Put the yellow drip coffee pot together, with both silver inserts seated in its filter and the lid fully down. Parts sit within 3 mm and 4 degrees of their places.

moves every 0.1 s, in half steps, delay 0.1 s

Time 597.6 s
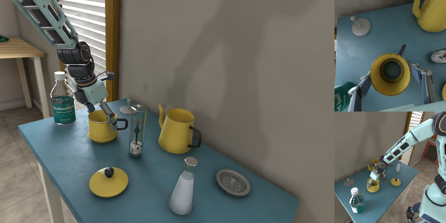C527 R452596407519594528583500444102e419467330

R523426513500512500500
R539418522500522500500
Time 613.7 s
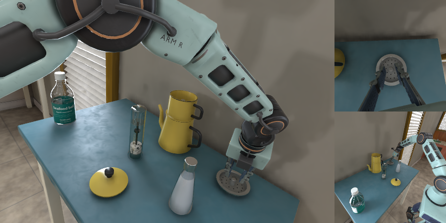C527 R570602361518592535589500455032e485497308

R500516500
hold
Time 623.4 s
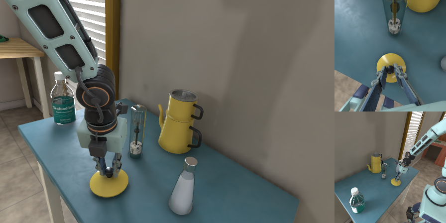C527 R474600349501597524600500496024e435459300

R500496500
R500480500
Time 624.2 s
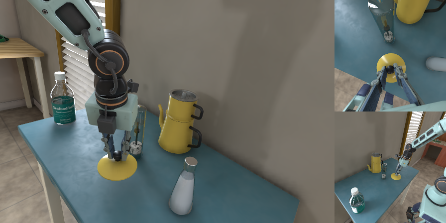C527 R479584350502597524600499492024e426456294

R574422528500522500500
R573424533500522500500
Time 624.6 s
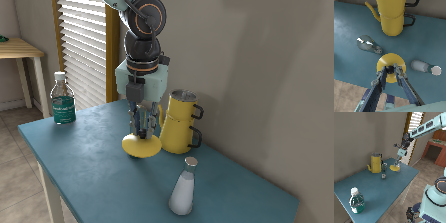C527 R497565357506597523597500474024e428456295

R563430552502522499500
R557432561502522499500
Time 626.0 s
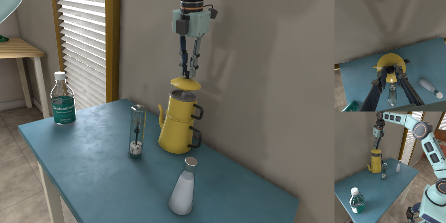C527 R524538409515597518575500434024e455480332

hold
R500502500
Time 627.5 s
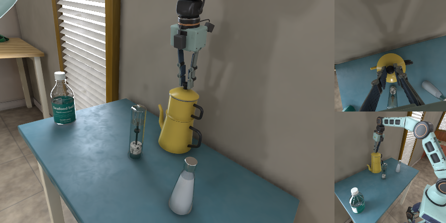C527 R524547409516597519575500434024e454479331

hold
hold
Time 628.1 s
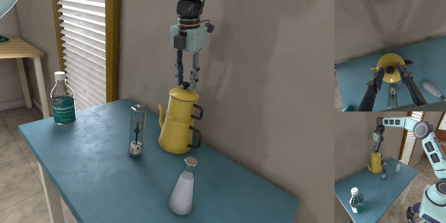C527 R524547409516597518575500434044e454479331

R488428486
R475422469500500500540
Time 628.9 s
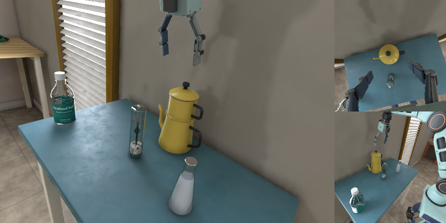C527 R514524397517597519575500434120e443467320

hold
hold
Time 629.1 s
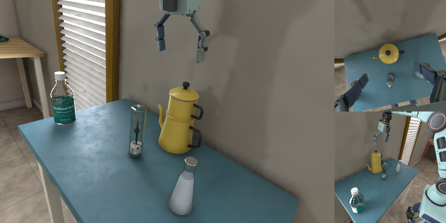C527 R514525397516597519575500434138e443467320

hold
hold
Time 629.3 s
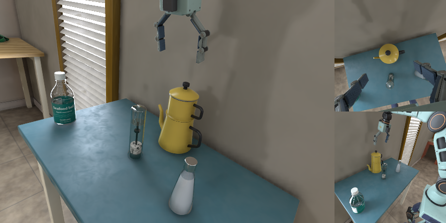C527 R514524397516597519575500434138e443468320

hold
hold
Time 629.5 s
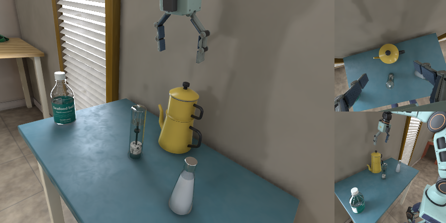C527 R514524397516597519575500434138e443468320

hold
hold
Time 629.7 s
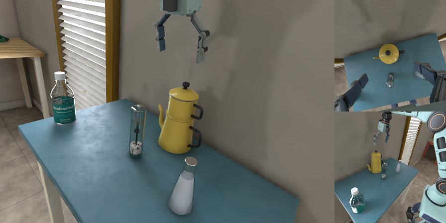C527 R514524397516597519575500434138e444468320

hold
hold
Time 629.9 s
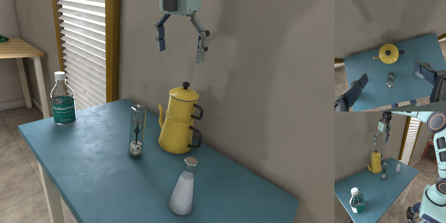C527 R514524397516597519575500434138e444468320

done
